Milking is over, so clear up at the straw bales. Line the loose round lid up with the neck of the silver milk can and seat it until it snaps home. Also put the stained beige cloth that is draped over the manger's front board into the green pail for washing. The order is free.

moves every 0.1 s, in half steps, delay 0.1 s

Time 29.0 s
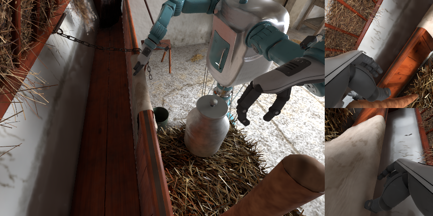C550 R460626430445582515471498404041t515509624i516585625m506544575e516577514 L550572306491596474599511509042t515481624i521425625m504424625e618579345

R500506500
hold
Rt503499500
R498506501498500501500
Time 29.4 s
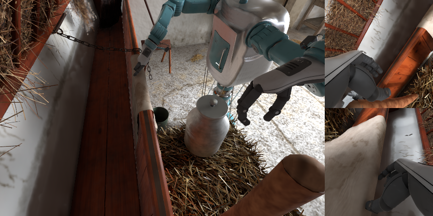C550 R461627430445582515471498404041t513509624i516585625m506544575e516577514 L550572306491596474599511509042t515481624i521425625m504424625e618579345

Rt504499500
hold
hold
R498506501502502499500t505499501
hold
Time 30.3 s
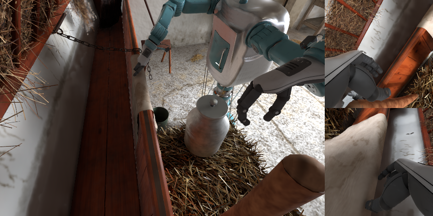C550 R461627430445581518469500405040t513509625i516585625m506544575e516577512 L550572306491596474599511509042t515481624i521425625m504424625e618579345

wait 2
Rt507498500
hold
Rt508498500
R500510503
R501510502502500503500
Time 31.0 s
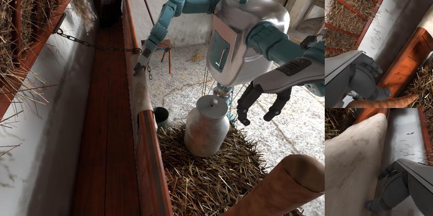C550 R460627430445581518470500405041t514509624i516585625m506544575e516577512 L550572306491596474599511509042t515481624i521425625m504424625e618579345

R502512503508500507500
Rt509497500
R501510502
hold
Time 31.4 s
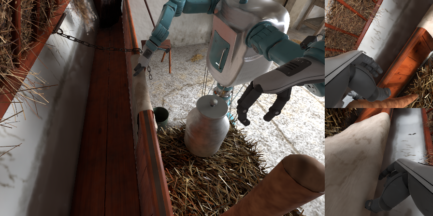C550 R461627430442579521470503405040t515509624i515586625m506544575e517576511 L550572306491596474599511509042t515481624i521425625m504424625e618579345

R500510503
hold
hold
Rt508496500
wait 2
R498512501502504499500i500499501
R500512500503506498500
R501510502503506498500t502505500i500493500
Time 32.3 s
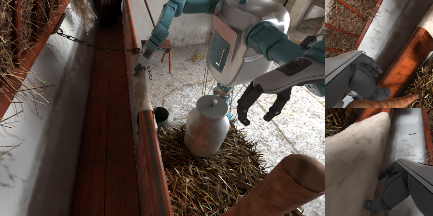C550 R460627430442579521469503405041t515509624i515586625m506544575e517577511 L550572306491596474599511509042t515481624i521425625m504424625e618579345

R500510503t501511500i501490499
R500510503502504499500t501512500
R500510500t501511500i501502500
R502510499500502497500t502503500i501494500m500500499
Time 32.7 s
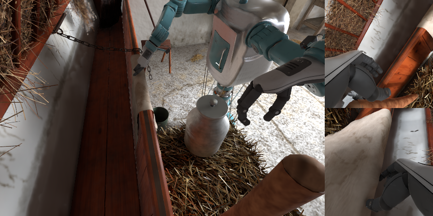C550 R460627430443578525466505406034t513514624i514582625m506544575e518577509 L550572306491596474599511509042t515481624i521425625m504424625e618579345

R500510500500502497500t503513498i502482498m500500497
R500510500502502499500t504523495i504471495
R500510500502502499500t505527494i505469493m500500497
R503512500502502499500t504523493i505472492m500500497
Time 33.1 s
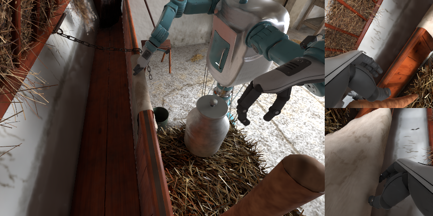C550 R460627430444578526465506407019t513525623i514574625m506544572e518577508 L550572306491596474599511509042t515481624i521425625m504424625e618579345

R505514503502502496500t502513496m500500497
Rt500502500i502487497m500500497
Rt499493504i501492499m500500497
Rt498476507i499511503m500500506
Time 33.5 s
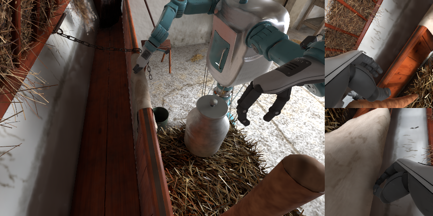C550 R459627430444578527463505407000t517546617i516561623m507544568e518577507 L550572306491596474599511509042t515481624i521425625m504424625e618579345

R500500500500500500500i500513503
Ri500514502
Ri500510501
Rt500498500
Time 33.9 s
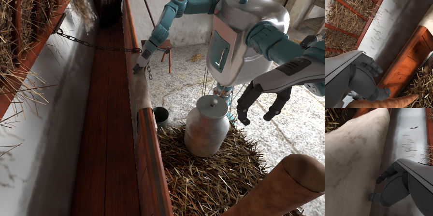C550 R459627430444578526463505407019t515524624i515573626m507543574e518577507 L550572306491596474599511509042t515481624i521425625m504424625e618579345

hold
Ri500496500
Ri500494499
hold
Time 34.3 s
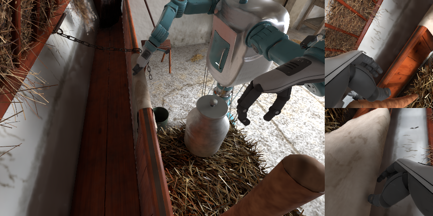C550 R459627430444578527463505407023t515523624i515577626m507544574e518577507 L550572306491596474599511509042t515481624i521425625m504424625e618579345

hold
hold
hold
hold
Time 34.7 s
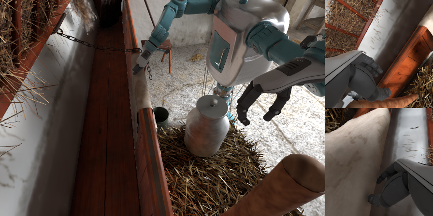C550 R459627430444578527463505407020t515522624i515572625m507544574e518577507 L550572306491596474599511509042t515481624i521425625m504424625e618579345

hold
hold
hold
hold
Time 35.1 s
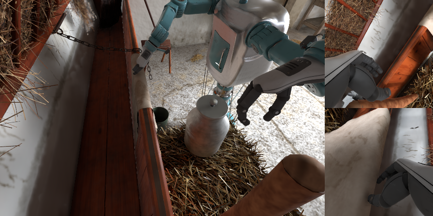C550 R459627430444578527463505407020t515522624i515572625m507544574e518577507 L550572306491596474599511509042t515481624i521425625m504424625e618579345

hold
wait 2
R504482505500504500500
R508464507497510500500e499488506
R506454511488522494500
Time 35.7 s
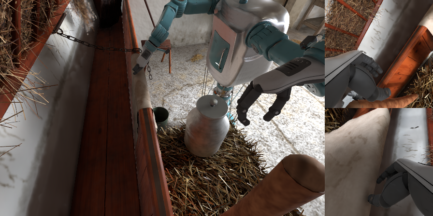C550 R460626430444578527462505408020t515522624i515572625m507544574e518576507 L550572306491596474599511509042t515481624i521425625m504424625e618579345

R501458517473534488500
R494458525455550482500
R490458529440562476500
R488458527433568474500
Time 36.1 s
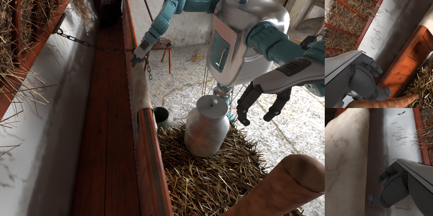C550 R461617433457587523442492419020t515522624i515572625m507544574e517573511 L550572306491596474599511509042t515481624i521425625m504424625e618579345

R490462526432570470500
R492466522433570467500
R492472519433568464500
R495478517435566460500
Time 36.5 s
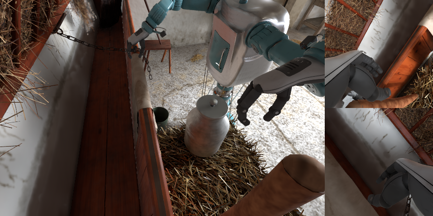C550 R459609437481598493408480465020t515522624i515572625m507544574e515572519 L550572306491596474599511509042t515481624i521425625m504424625e618579345

R497484515437566456500
R497490512438568455500
R497492510441568452500
R498498507445566450500
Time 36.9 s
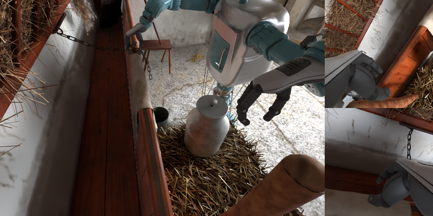C550 R459605439496588453402505517020t515522624i515572625m507544574e513575524 L550572306491596474599511509042t515481624i521425625m504424625e618579345

R499502506446566446500
R501506504450566443500
R502506503451566442500
R503508500454568439500
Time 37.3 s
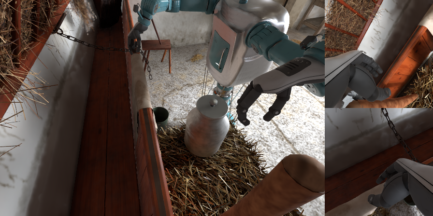C550 R459604439496564424430553548020t515522624i515572625m507544574e512579526 L550572306491596474599511509042t515481624i521425625m504424625e618579345

R503508500456568438500
R502510499460568437500
R502512499462568436500
R503510495465568433500
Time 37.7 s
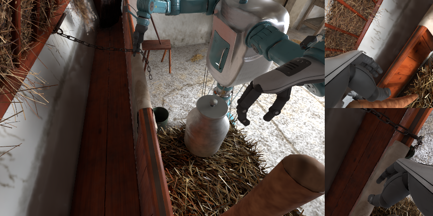C550 R459605439478543412486588546020t515522624i515572625m507544574e512584526 L550572306491596474599511509042t515481624i521425625m504424625e618579345

R503510495468568434500
R503512495472570433500
R505512496474570432500
R503512495475570430500
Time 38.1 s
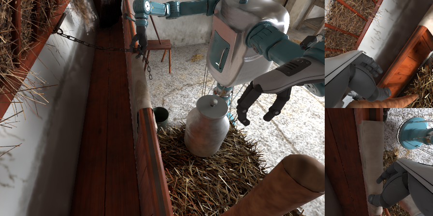C550 R459607438454538420546587515020t515522624i515572625m507544574e512588523 L550572306491596474599511509042t515481624i521425625m504424625e618579345

R505512493478570431500
R505512493484572431500
R503512495486572432500
R503514495489574432500
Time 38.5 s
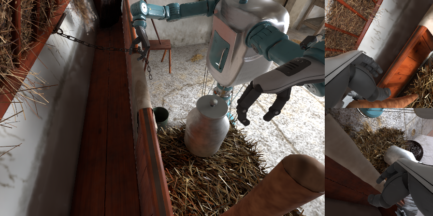C550 R459610438440554440579554469020t515522624i515572625m507544574e513590521 L550572306491596474599511509042t515481624i521425625m504424625e618579345

R502514493491576433500
R502514493496580437500
R499514493498582440500
R495510491499584447500
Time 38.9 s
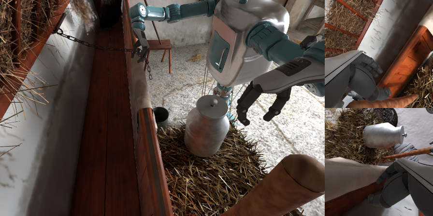C550 R460614438447578468565514425020t515522624i515572625m507544574e513590518 L550572306491596474599511509042t515481624i521425625m504424625e618579345

R492508493498582453500
R492504493498568466500
R493502495497550477500
R496500495498526488500
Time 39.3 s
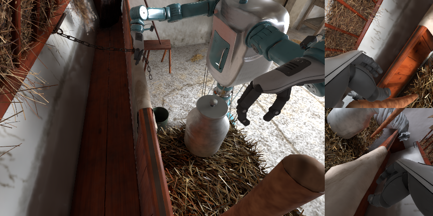C550 R459616437465593492517498401020t515522624i515572625m507544574e514589516 L550572306491596474599511509042t515481624i521425625m504424625e618579345

R499500498
R500500500
R498500501500500500500
hold
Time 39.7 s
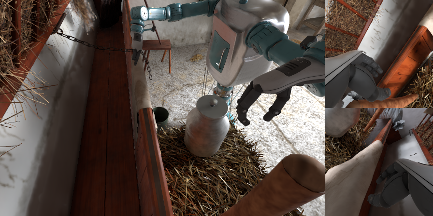C550 R459616437469595496505497400020t515522624i515572625m507544574e514588515 L550572306491596474599511509042t515481624i521425625m504424625e618579345

R500500500
Rt500499501i500501501
Rt500492502i501509502m499501511
Rt500480502i502521502m498509532
Rt500472499i504528499m496537547
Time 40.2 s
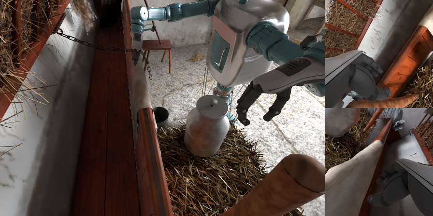C550 R459616437469595496505497400024t515520625i515575626m506543577e514588515 L550572306491596474599511509042t515481624i521425625m504424625e618579345

Rt501474497i505523497m497559538
Ri504514497m500553519
Rm501530503
Rt500497499m501511499
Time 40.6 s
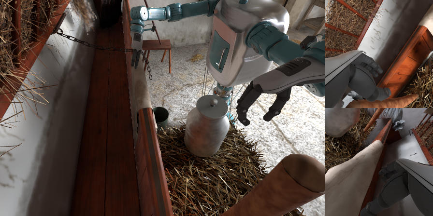C550 R459616437469595496505497400094t515491624i520604625m503595626e514588515 L550572306491596474599511509042t515481624i521425625m504424625e618579345

hold
R502512499t500504501i500498501m500501500e501514502
R506532498t500510503i500496502m500497501e498528504
R506542498t500503501i500498501m500498500
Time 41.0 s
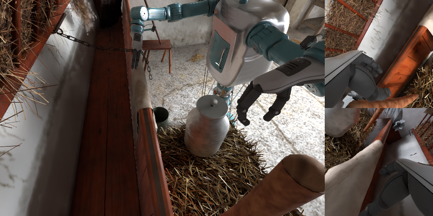C550 R459617437469595496505497400096t515489623i521606624m504606625e514589515 L550572306491596474599511509042t515481624i521425625m504424625e618579345

R503538498t500504501i500498501
R502530499t500498499m500498499
R502526499m500498500
R500516500
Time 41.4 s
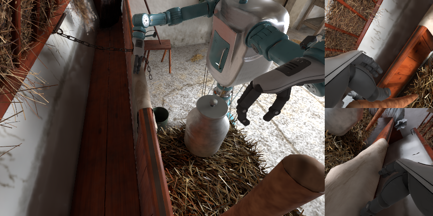C550 R460625436469595496505497400093t516494625i521602625m504603625e514594516 L550572306491596474599511509042t515481624i521425625m504424625e618579345

Rt500498500
hold
hold
Rt501499500i501501499
